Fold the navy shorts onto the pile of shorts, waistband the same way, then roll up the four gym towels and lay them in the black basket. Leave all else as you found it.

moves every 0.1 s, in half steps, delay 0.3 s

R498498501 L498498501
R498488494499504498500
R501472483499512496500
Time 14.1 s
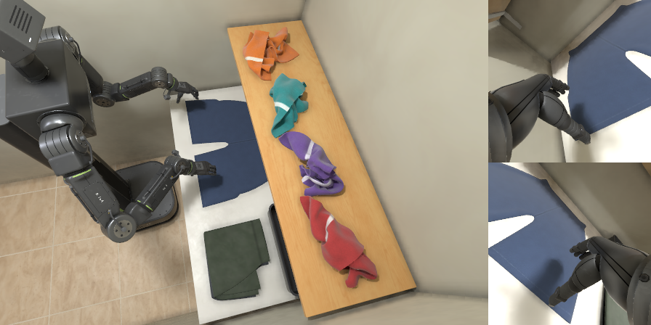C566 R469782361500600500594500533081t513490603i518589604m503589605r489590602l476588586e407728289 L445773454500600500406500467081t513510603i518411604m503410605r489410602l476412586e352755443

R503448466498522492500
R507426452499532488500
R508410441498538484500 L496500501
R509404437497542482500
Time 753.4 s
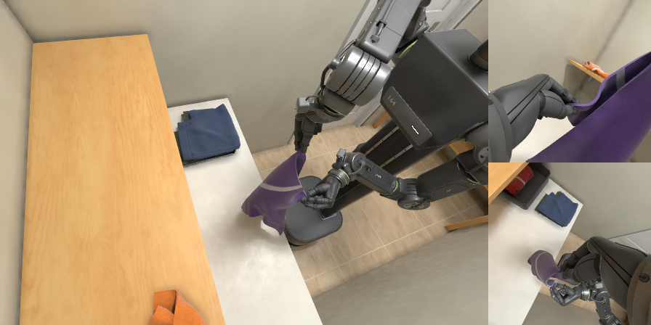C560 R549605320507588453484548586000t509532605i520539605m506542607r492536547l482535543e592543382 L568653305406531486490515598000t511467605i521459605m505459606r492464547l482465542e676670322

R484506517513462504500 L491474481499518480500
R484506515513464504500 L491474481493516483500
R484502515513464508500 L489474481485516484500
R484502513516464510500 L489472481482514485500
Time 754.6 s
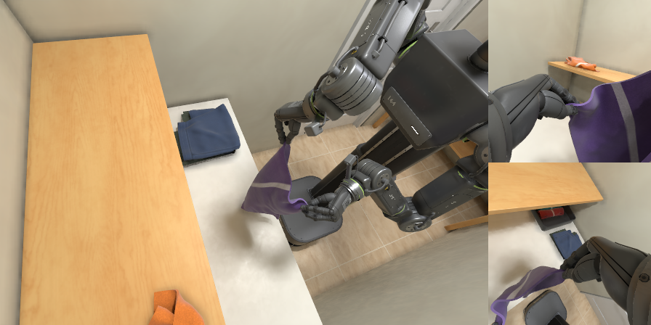C560 R541608327513597482430522568000t509532605i520539605m506542607r492536547l482535543e591543383 L563642295418557503522526594000t511466605i521459605m505459605r492464547l482465542e664668303

R488506514511466521500e482500527 L484472488478514487500e466486475
R488506512509466521500e480502527 L484472488478514485500e466488479
R488506512509468521500e478504528 L484472490478514487500e464488487
R490506512509466521500t510544471e478506528 L484472490478516487500e465488485
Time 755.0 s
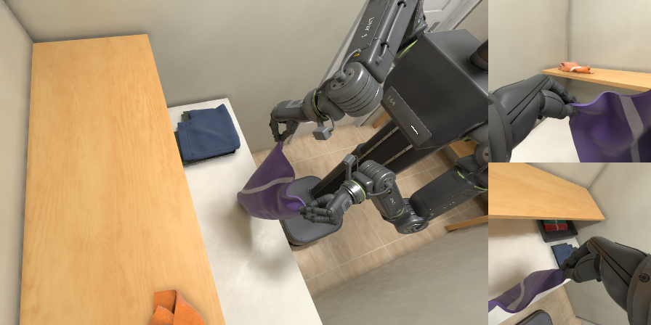C560 R538610329505599489417510555000t509532605i520539605m506543607r492536547l482535543e589542387 L560638292422563502531535589000t511466605i521459605m505459605r492464547l482465542e660666301

R490506514511466521500e476508530 L483472492478516489500e472484476
R490506514511466521500e474510532 L483472494476516491500e477480465
R490508514509468521500e472512532 L485472494477516493500
R490508514505468521500e473512536 L485472494477516495500
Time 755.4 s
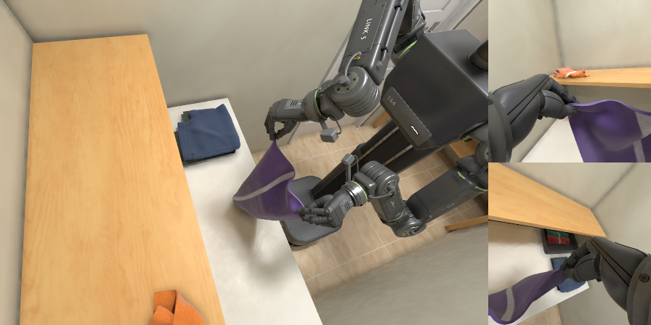C560 R535611331495600495408497538000t510532605i520540605m506543607r492536547l482535543e586542391 L557634290428569500541542581000t511466605i521459605m505459605r492464547l482465542e654664298

R490508514502470524500e472514541 L485474494477516495500
R490506514498470525500e470516545 L485474494477516495500
R490506516496470527500e469520547 L485474496475516496500
R492506515494470527500e467524549 L485472496475516496500
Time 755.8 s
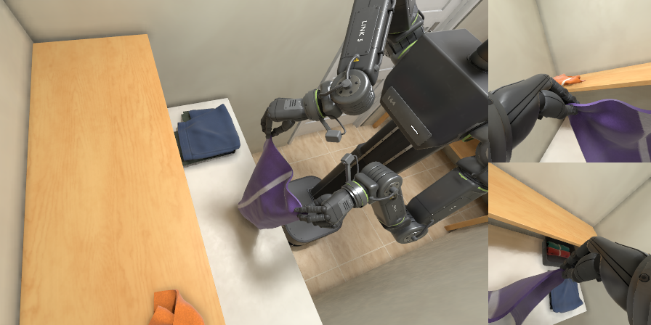C560 R533612333484599499403484520000t510532605i520540605m506543607r492536547l482535543e582544397 L554630289431572498550550571000t511466605i521459605m505459605r492464547l482465542e651661292

R492508513494470527500e467528549 L483472496475516496500
R492508513494470527500e473524547 L483472496477516495500
R492508513494470527500 L485474496477516495500
R492508513494470527500 L485474496477516495500
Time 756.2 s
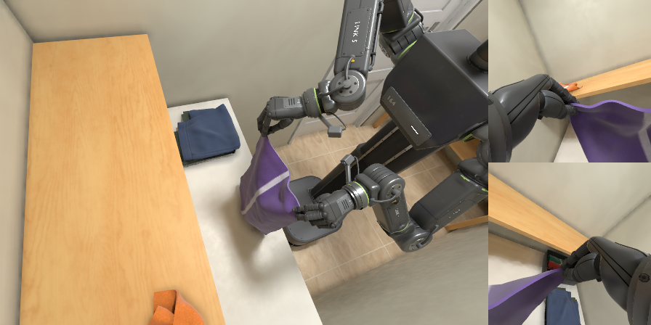C560 R530613334470595494405470504000t510532605i520540605m506543607r492536547l482535543e578546404 L551626288432573494557557559000t511466605i521459605m505459605r492464547l482465542e649658286

R492508513494470527500 L485474496477518495500
R494508513494470525500e478528542 L486474498477516495500
R494508513493472523500e471540549 L486474498479516495500
R494508513495474521500e467550551 L488478500481514497500
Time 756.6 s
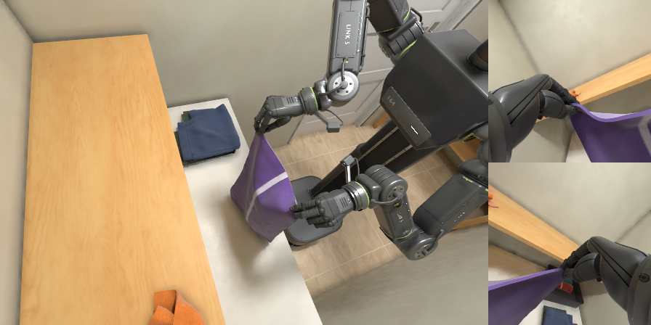C560 R528615336458589485411456490000t510532605i520540605m506543607r492536547l482535543e574549412 L548622287433574490563563546000t512466605i521459605m505459605r492464547l482465542e646653280

R496504511495480519500e472548545 L490480499484512498500
R497504509496486515500e479540534 L494486501488508498500
Re487528520
R502500502499494504500 L500494502
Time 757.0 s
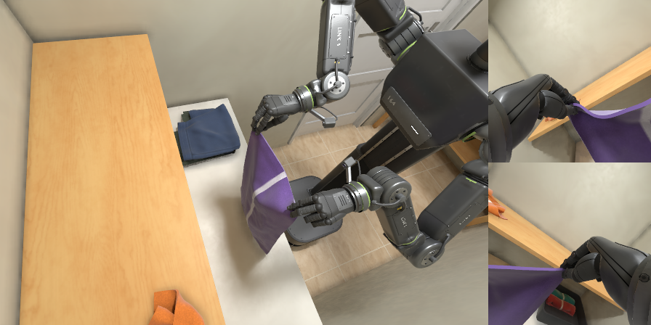C560 R526616337449583476420444478000t510532605i520540605m506543607r492536547l482535543e570554419 L546618286434574487568566532000t512466605i521459605m505459605r492464547l482465542e644649275

hold
hold
hold
hold
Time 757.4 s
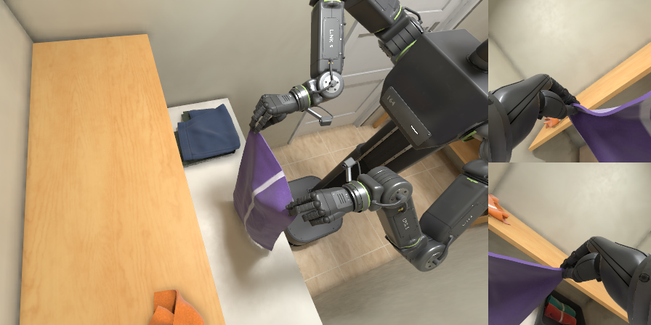C560 R526616338446579471425439474000t510532605i520540605m506543607r492536547l482535543e568559423 L544616286435574485570567527000t512466605i521459605m505459605r492464547l482465542e643647274

hold
hold
L505498503
hold
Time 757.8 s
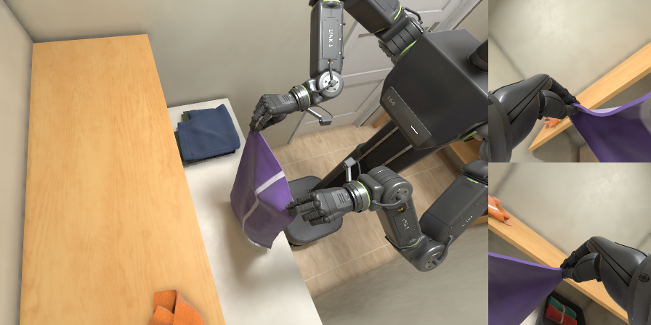C560 R526616338446579471426439473000t510532605i520540605m506543607r492536547l482535543e568559424 L544616286435574485570567527000t512466605i521459605m505459605r492464547l482465542e643647274

hold
hold
hold
hold
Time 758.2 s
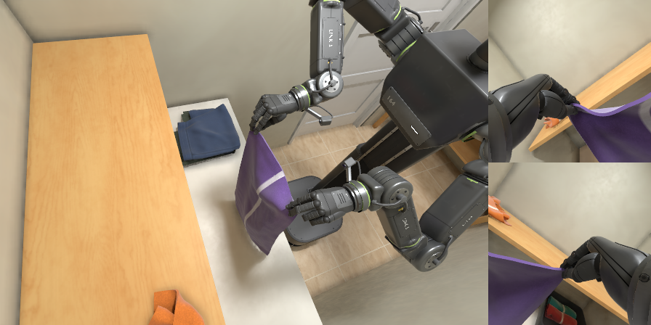C560 R526616338446579471426439473000t510532605i520540605m506543607r492536547l482535543e568559424 L544616286435574485570567527000t512466605i521459605m505459605r492464547l482465542e643647274

hold
hold
hold
hold
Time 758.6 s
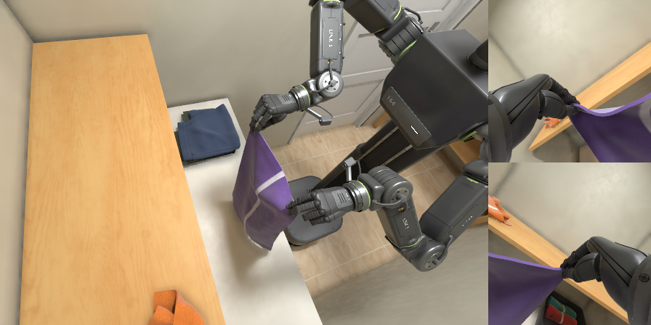C560 R526616338446579471426439473000t510532605i520540605m506543607r492536547l482535543e568559424 L545616286435574485570567527000t512466605i521459605m505459605r492464547l482465542e643647274

B496501500
B485502500
B471504500
B457507500
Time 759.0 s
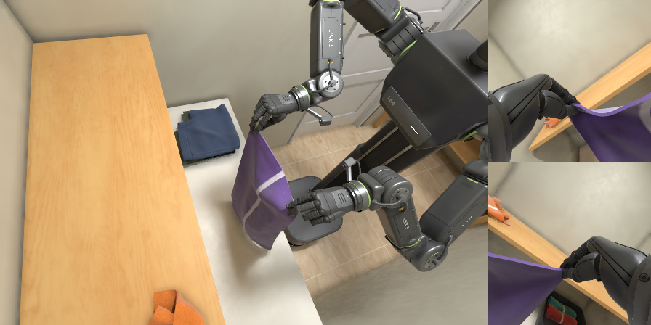C560 R526616338446579471426439473000t510532605i520540605m506543607r492536547l482535543e568559424 L545616286435574485570567527000t512466605i521459605m505459605r492464547l482465542e643647274

L519490505 B447509500
B440509500
B438509500
B440509500
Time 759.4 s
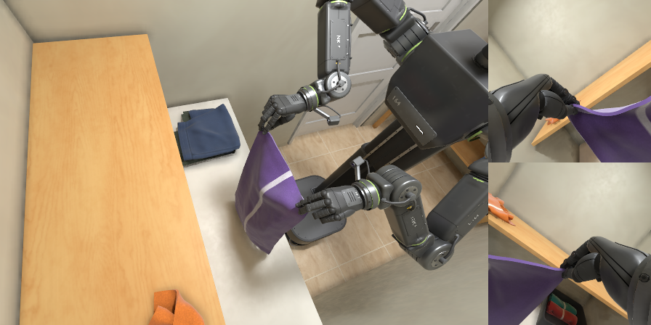C560 R534617340446579471425439473000t510532605i520540605m506543607r492536547l482535543e578559426 L553617288435575485570566527000t512466605i521459605m505459605r492464547l482465542e654647276

B446509500
B455507500
B468505500
B483502500
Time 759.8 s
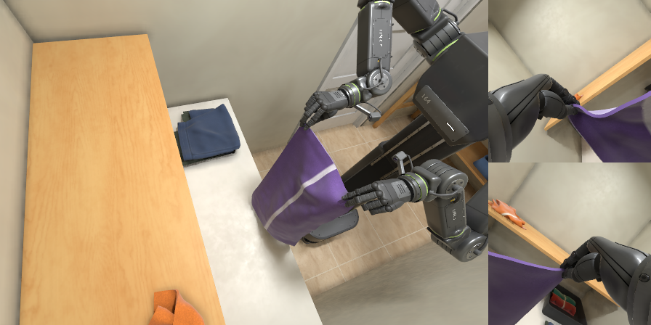C560 R562616345446579470426439473000t510532605i520540605m506543607r492536547l482535543e603559431 L581616293434574485570567527000t512466605i521459605m505459605r492464547l482465542e678647281

hold
hold
hold
hold
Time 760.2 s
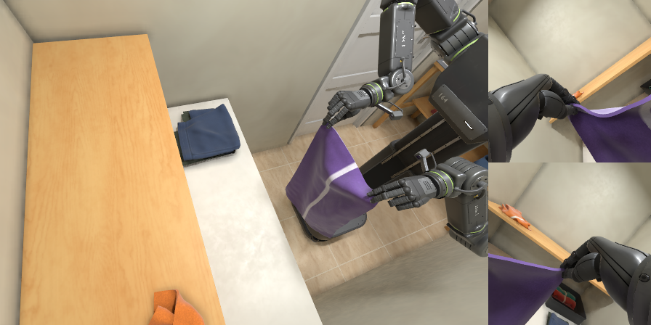C560 R576616348446579471426439473000t510532605i520540605m506543607r492536547l482535543e617560433 L595616296434574485569567527000t512466605i521459605m505459605r492464547l482465542e692647283

hold
hold
hold
hold
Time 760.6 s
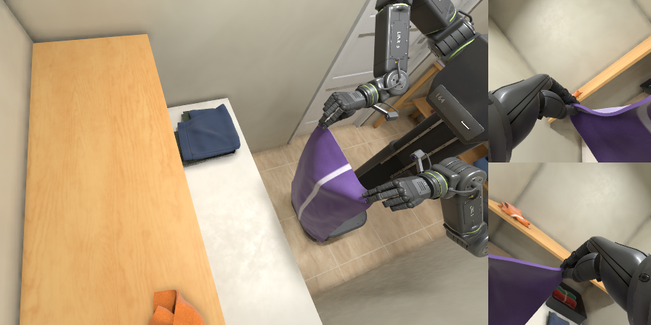C560 R573617347446579471425439473000t510532605i520540605m506543607r492536547l482535543e617560433 L592617296435575485570566527000t512466605i521459605m505459605r492464547l482465542e692647283

hold
hold
hold
hold
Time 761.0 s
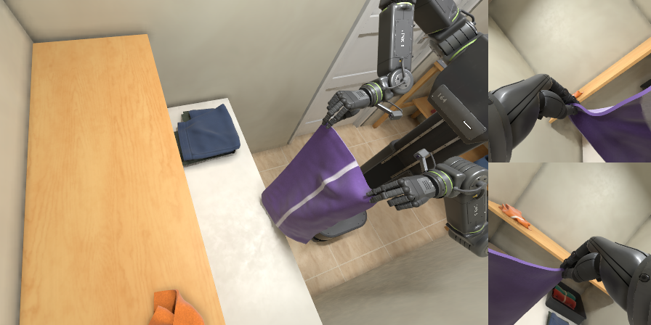C560 R575616348446579471426439473000t510532605i520540605m506543607r492536547l482535543e617559434 L594616296435574485570567527000t512466605i521459605m505459605r492464547l482465542e692647283

hold
R502500502 L502500502
R500512502e500514498 L500512502e498512500
R500528502e500530498 L500528502e498528500
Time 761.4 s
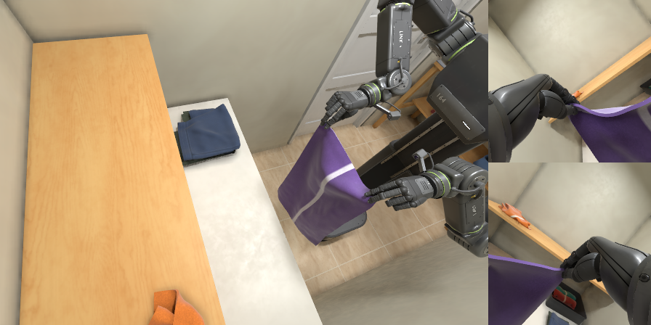C560 R575616348446579471425439473000t510532605i520540605m506543607r492536547l482535543e617559434 L594616296435574485570567527000t512466605i521459605m505459605r492464547l482465542e692647283

R502546502e498548498 L502546502e500546500
R502560502e495562497 L502560502e502556502
R504564501e495566497 L502564502e503560504
R502562502e495564497 L502562502e502560502
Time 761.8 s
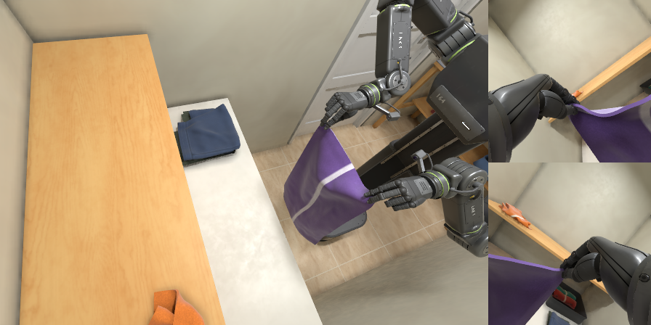C560 R575618348446579471425439473000t510532605i520540605m506543607r492536547l482535543e617561433 L594618296435574485570567527000t512466605i521459605m505459605r492464547l482465542e693648284

R502556502e498560498 L502556502e500556502
R502552502e500556498 L502552502e498554500
R502552502e500556498 L502552502e498554500
R502554502e500556498 L504554501e498554500
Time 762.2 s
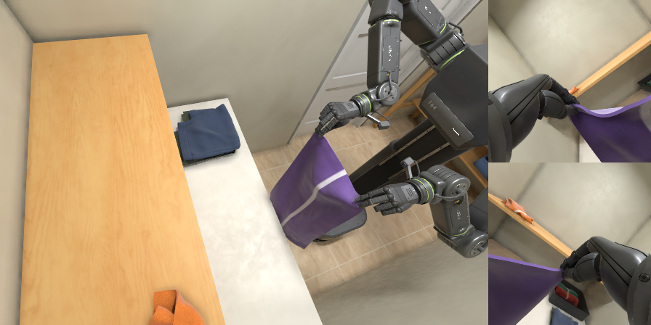C560 R575628348446579471425439473000t510532605i520540605m506543607r492536547l482535543e616571433 L594628296435574485570567526000t512466605i521459605m505459605r492464547l482465542e693657284

R502550502e500554498 L504550501e496554499
R502540502e504548501 L502540502e491548497
hold
hold
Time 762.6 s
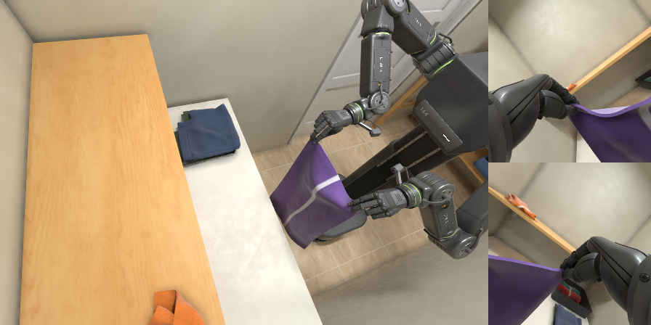C560 R575637348446579471426439473000t510532605i520540605m506543607r492536547l482535543e616579433 L594637296435574485570567527000t512466605i521459605m505459605r492464547l482465542e693666284

L502500502
R504500501
hold
hold
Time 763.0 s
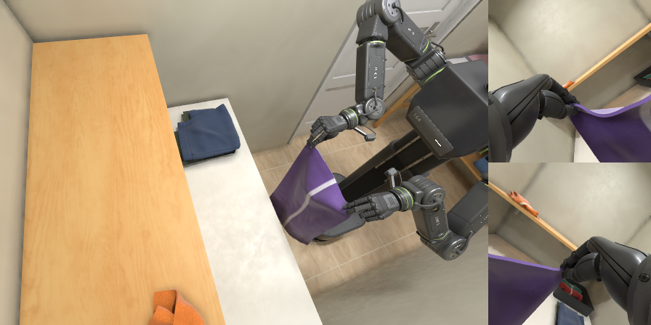C560 R575642348446579471426439473000t510532605i520540605m506543607r492536547l482535543e617585434 L594642296435574485570566527000t512466605i521459605m505459605r492464547l482465542e692672283

hold
hold
hold
R505516503502500498500 L506516501502500498500
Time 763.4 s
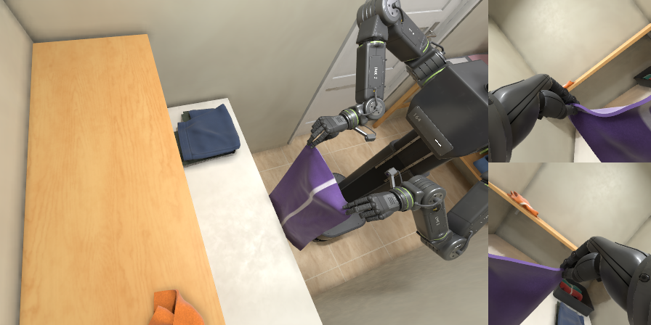C560 R575642347446579471426439473000t510532605i520540605m506543607r492536547l482535543e617585433 L594642296435574485570567527000t512466605i521459605m505459605r492464547l482465542e692672283

R509536503501500496500 L512536498501500494500
R512564502503500493500e485534482 L516564496504502487500
R516584502505500491500e482544474 L517584493504502485500
R516598500504498489500e480550475 L519596493506502483500
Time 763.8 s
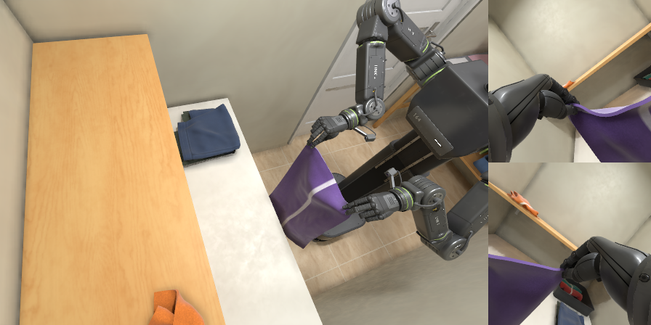C560 R575642348446579471425439473000t510532605i520540605m506543607r492536547l482535543e617585433 L594642296435574485570566527000t512466605i521459605m505459605r492464547l482465542e693673283

R514604500506498489500e477566479 L519602491505502481500
R512604500506498489500e476580485 L515604492505502481500
R510604501506500487500e478582487 L511604492505502481500
R506604499506500487500e482582487 L509604493505502481500
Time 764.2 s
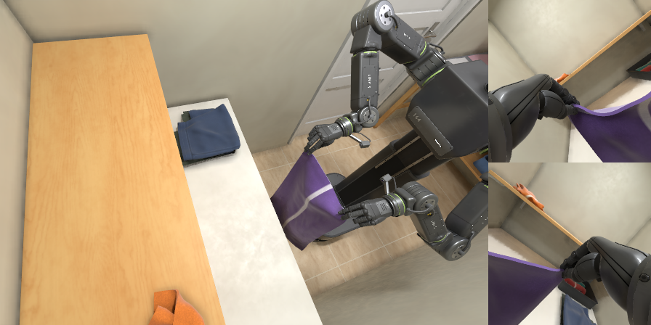C560 R577655348450582472423443472000t510532605i520540605m506543607r492536547l482535543e614591430 L596654295440579488575561527000t512466605i521459605m505459605r492464547l482465542e699676283

R506604497506500485500e485588492 L507604491505500481500
R503604495506498485500e489590494 L504604489505500481500
R499604494506498483500e491594497 L501604490505500481500
R497606494508498483500 L499604492505502481500
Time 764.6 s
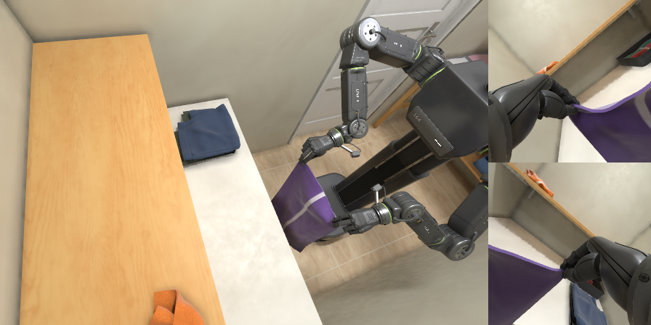C560 R578672347456586475419450470000t510532605i520540605m506543607r492536547l482535543e611603428 L598672293449585491581552528000t512466605i521459605m505459605r492464547l482465542e705678284

R497604494508498483500 L499604492505502481500
R499604494508498485500 L499604490506502483500
R499604494506498485500 L501604490506502483500
R501604494506498483500e511578478 L501604492506502483500
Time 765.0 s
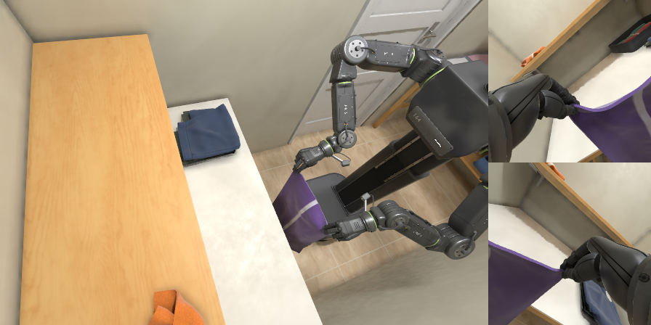C560 R578689346464591478415458467000t510532605i520540605m506543607r492536547l482535543e609618427 L598689292458590493586542529000t511466605i521459605m505459605r492464547l482465542e708680285

R501602496508498483500e513572478 L503604491505502481500
R501596496508500483500e515562476 L503596493506500483500
R501584496506500485500e514552472 L503586493506500485500
R502566498504500489500e513540476 L503566495504500487500
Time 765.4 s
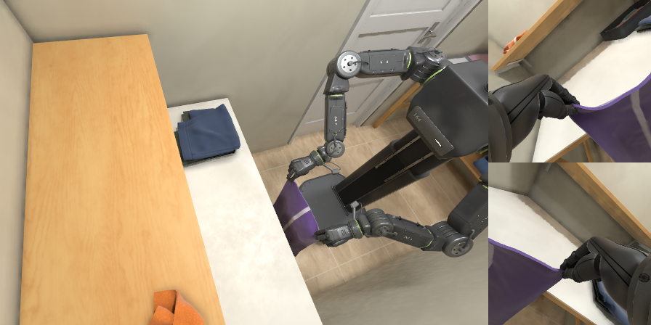C560 R578706345473594481412468465000t510532605i520540605m506543607r492536547l482535543e610629424 L598706290467594497590533530000t511466605i521459605m505459605r492464547l482465542e708681287

R504550499503498491500e509528480 L503548495
R502528502e506518487 L502528500501500494500
R502514502
hold
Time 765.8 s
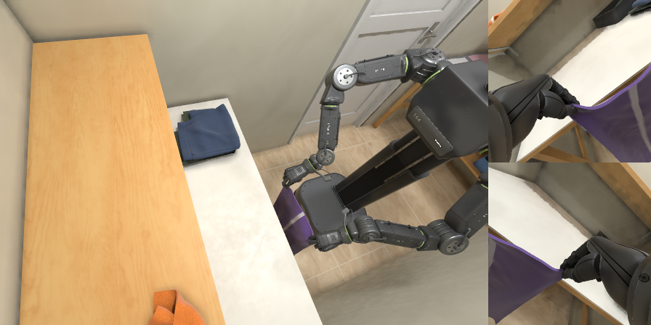C560 R578721344481597485410477464000t510532605i520540605m506543607r492536547l482535543e612638420 L599721289475597500592523530000t511466605i521459605m505459605r492464547l482465542e706682289

hold
L502498500
hold
hold
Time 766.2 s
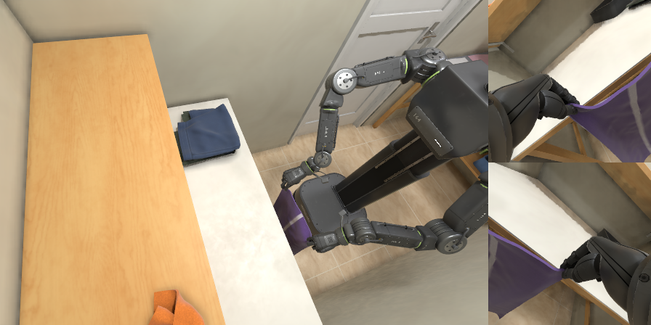C560 R578725344484598485410479463000t510532605i520540605m506542607r492536547l482535543e613640419 L599725288478598500593521530000t511466605i521459605m505459605r492464547l482465542e705682290

hold
hold
hold
hold
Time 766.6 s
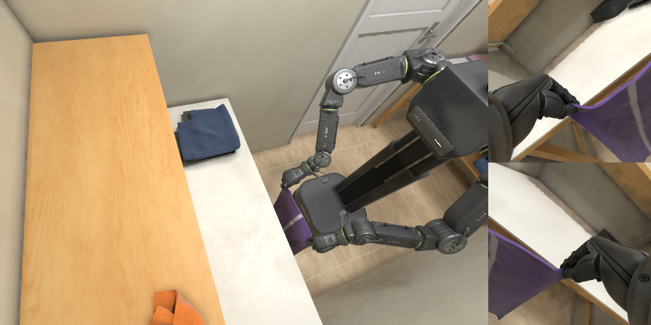C560 R578725344483598485410479463000t510532605i520540605m506542607r492536547l482535543e613640419 L599725288478598500593521530000t511466605i521459605m505459605r492464547l482465542e705682290

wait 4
R502498500e507528517
Re515556534
Re525580547
Re533590548
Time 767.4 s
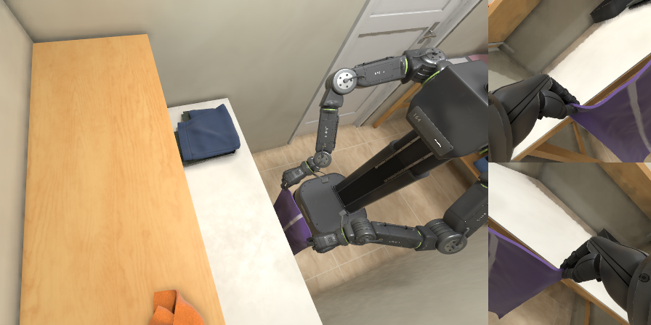C560 R578725344483598485410479463000t510532605i520540605m506542607r492536547l482535543e613640419 L599725288478598500593521530000t511466605i521459605m505459605r492464547l482465542e705682290

Re541592542
Re550592535
Re556592526 L502498502
Re563590515
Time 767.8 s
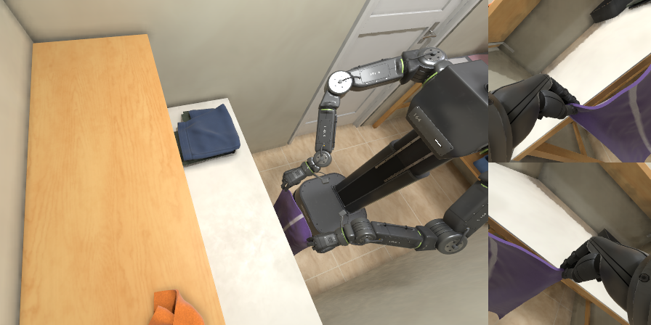C560 R579725343484598486410480463000t510532605i520540605m506542607r492536547l482535543e616650425 L599725288478598500593521530000t511466605i521459605m505459605r492464547l482465542e705682290

Re568586506
Re572582497
Re579580486
Re584574477
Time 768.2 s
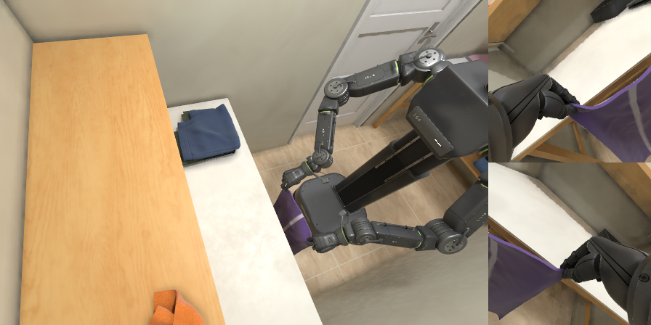C560 R579725343484598486410480463000t510532605i520540605m506542607r492536547l482535543e624665430 L599725288478598500593521530000t511466605i521459605m505459605r492464547l482465542e705682290

R501500504e580564470
Re559544475
R501500504500502502500
hold
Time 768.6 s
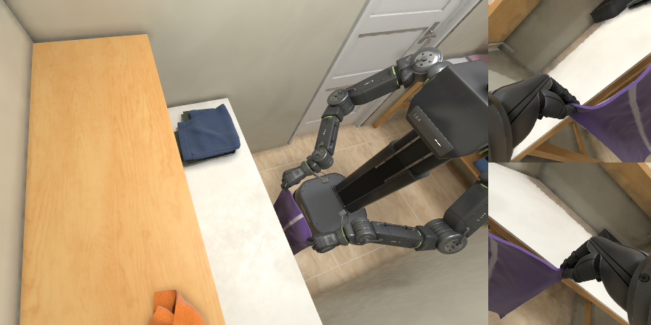C560 R579725344484598486410480462000t510532605i520540605m506542607r492536547l482535543e636677429 L599725288478598500593521530000t511466605i521459605m505459605r492464547l482465542e705682290

hold
hold
hold
hold
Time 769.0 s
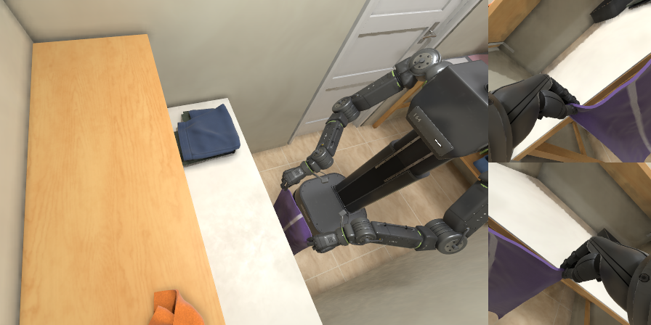C560 R578725344484598486409480463000t510532605i520540605m506542607r492536547l482535543e643683426 L599725288478598500593521530000t511466605i521459605m505459605r492464547l482465542e705682290

B503500500
B508500500
B513500500
B519500500
B525500500
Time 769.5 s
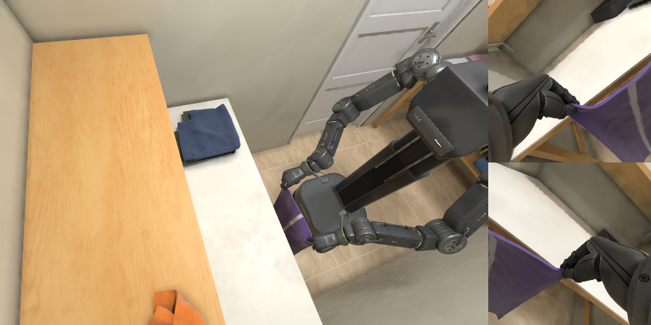C560 R578725344483598486409479463000t510532605i520540605m506542607r492536547l482535543e643683425 L598725288478598500593521530000t511466605i521459605m505459605r492464547l482465542e705682289

B530500500
B534501500
R502498502 B539501501
B544500501
